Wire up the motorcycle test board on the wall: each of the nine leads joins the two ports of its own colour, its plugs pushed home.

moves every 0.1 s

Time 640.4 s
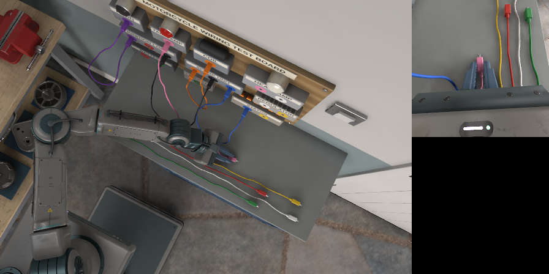C581 R522833286570567474466499406011e397767300

hold
hold
R500493499
R499484498
R496471492
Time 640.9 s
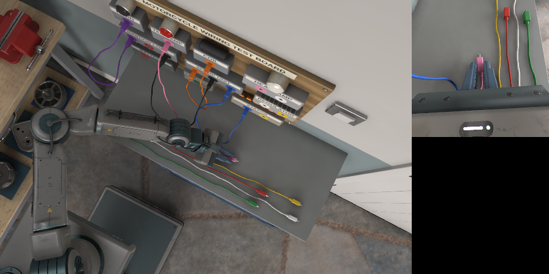C581 R522830286570567474465500406011e397765300

R493461486500499500500
R491454483500494500500
R490453482500489500500
R492457484500486500500e501417475
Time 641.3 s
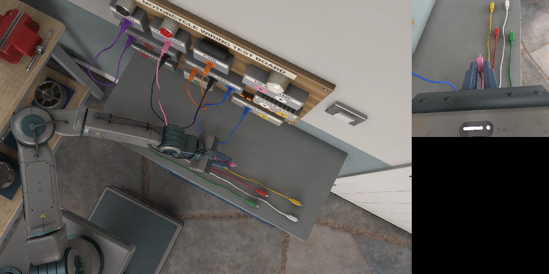C581 R519813280572567481474500403011e395740296

R494460489500485500500e508418466
R495465493499486500500e512425460
R496468493499487500500e504449468
R496470495499487500500e490479484
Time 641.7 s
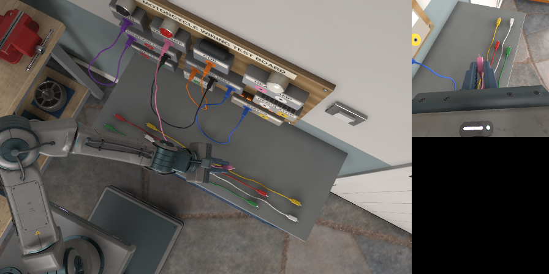C581 R517799277574567495492501400011e398711281

R496465499499485499500e482492492
R495459499499483499500e483487487
R496455497500481500500
R496454497500481500500
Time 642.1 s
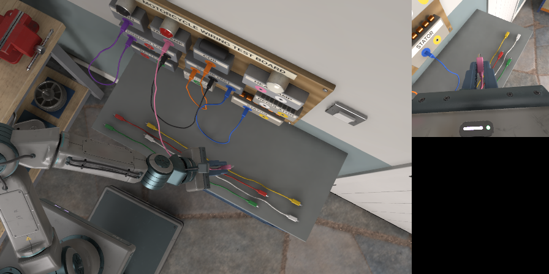C581 R515780276573566514518500402011e392704275

R495455497500481500500
R495455498500481500500
R498455501500481500500
R501456507500481499500
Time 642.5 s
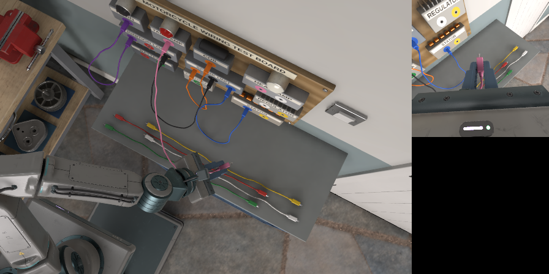C581 R513763275568566531542500409011e391691260

R506462517500481499500e512483477
R512470528500481500500e522488485
R518482536500481500500e532492492
R521491540501481500500e538497498
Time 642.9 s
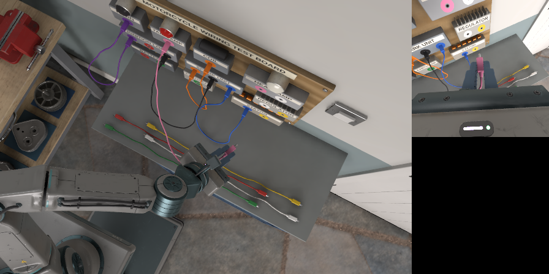C581 R517748286556566550568499426011e399685253

R521497541501481500500e541503506
R521499542501481500500e541509513
R522501543501483499500e539515518
R522501543500486499500e537519520
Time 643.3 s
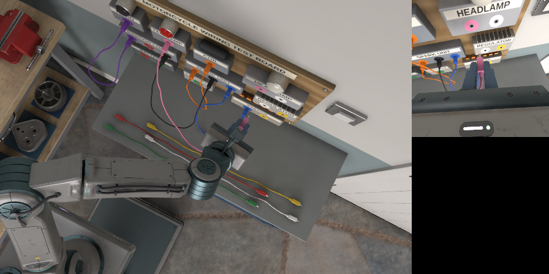C581 R526747303540565564585500447011e416689258

R518501536500491500500e528518517
R512501525501496500500e517513513
R506501513501499500500
hold
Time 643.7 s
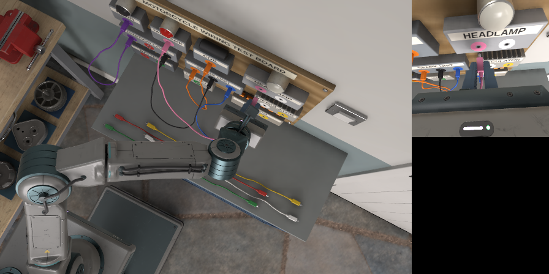C581 R531747314535565567589500454011e424694264

hold
hold
hold
R502500504
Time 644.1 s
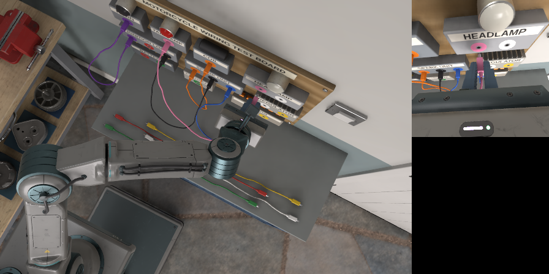C581 R531747314535565567589500454011e424695264

R504500508
R505500510
R504500509
R503500509
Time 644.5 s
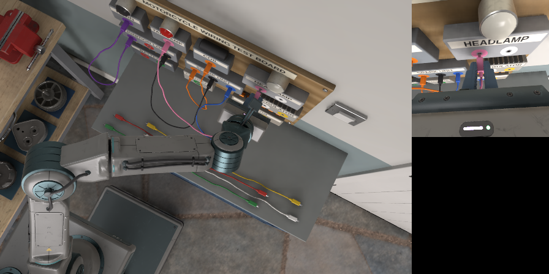C581 R532747317535565567589500454011e426696266

R503500510
R504501513501499499500
R504502515502499499500
R504502518
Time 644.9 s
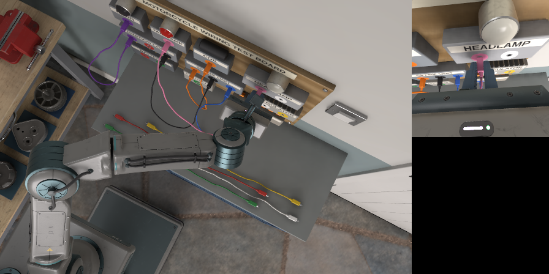C581 R534747319535566567589500454011e427698267

R504503519502499499500
R504503520
hold
R503503517
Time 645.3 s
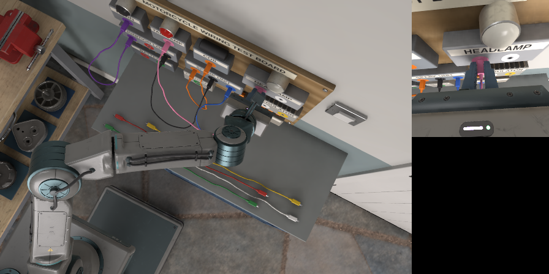C581 R534747321535565567589500454012e428699267

hold
R502503515
R501501508501500500500e499502502
R500500500500500500500e498500500
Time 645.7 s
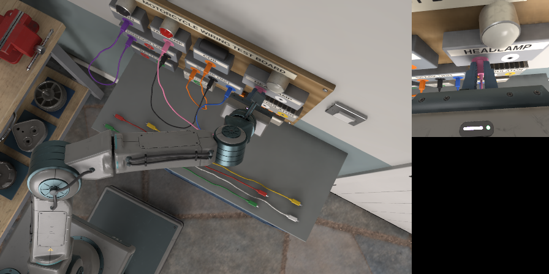C581 R534747321535566567589500454011e427699267

R500499499
R499499499
R500499499
hold
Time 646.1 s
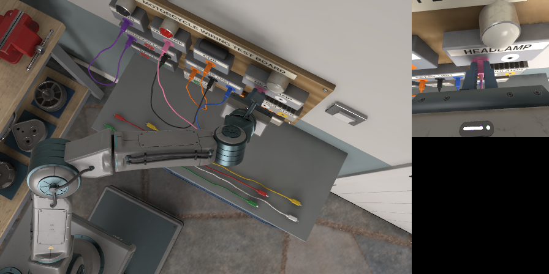C581 R534747321535566567589500454011e427698267

hold
R500499499500500500512
hold
hold
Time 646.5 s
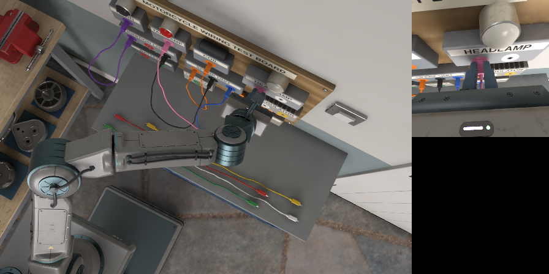C581 R534747321535566567589500454011e427698267

hold
R500499498
hold
R499500500
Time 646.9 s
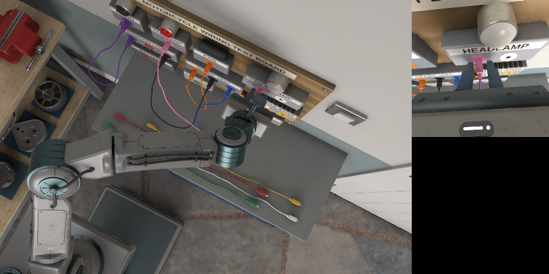C581 R534747320535566567589500454023e427698267

R496497495
R492493487
R485491473500502500500
R479492461500506501500e473478479
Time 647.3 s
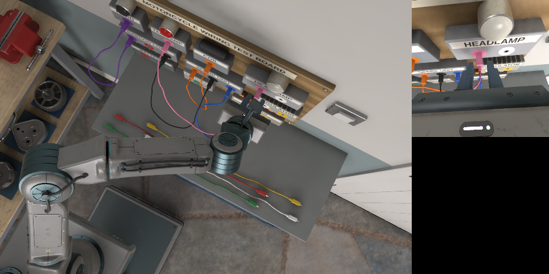C581 R531745314536566567588500453023e424694263

R476495454500511501500e464477477
R476499452500516500500e459480478
R481506451500519500500e462485482
R489513451499520501500e471493490
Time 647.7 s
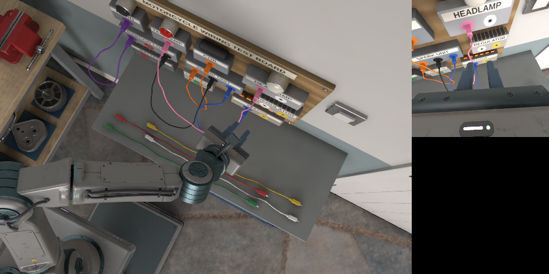C581 R522744294548565558577500436023e408686254

R503522455499520501500e486501502
R515529462499520500500e500508513
R524535469499521500500e512515523
R529537474500521500500e519520529
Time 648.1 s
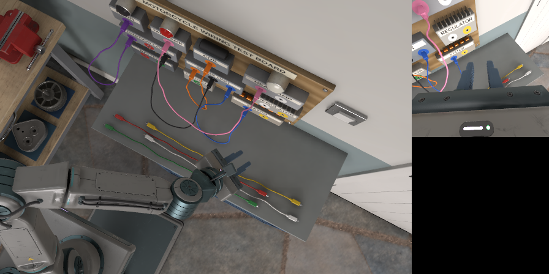C581 R527756278562566541555500417023e407688257

R531537477500520500500e524525532
R531537478500520500500e526528532
R530537478500520500500e527531531
R530537478500520500500e528533528
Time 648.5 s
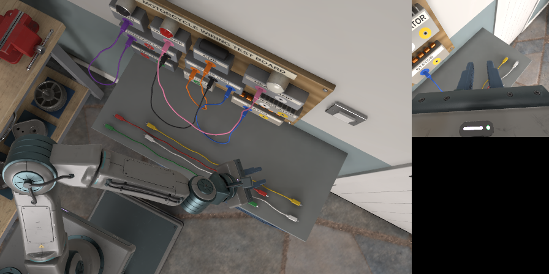C581 R540772269572566522529500404023e418699271

R530536478499519500500e529534525
R530536478499519500500
R530536478500520500500
R530537479500520500500
